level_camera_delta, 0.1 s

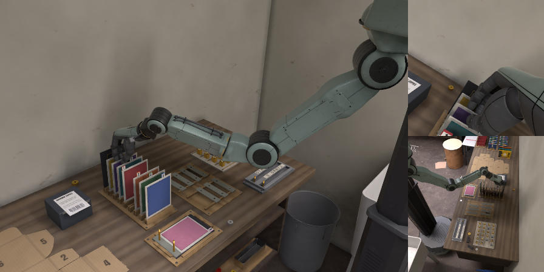R -278 729 1142, -23 97 3, -71 -19 67, 8, tips 20 43 148, 30 69 150, 8 70 150, -14 48 80. Base. Camera 899, 2 48 88, 100 -3 0

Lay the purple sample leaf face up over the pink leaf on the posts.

R500508500500500500501t500500500i500500500m500500500r500500501 B500500500
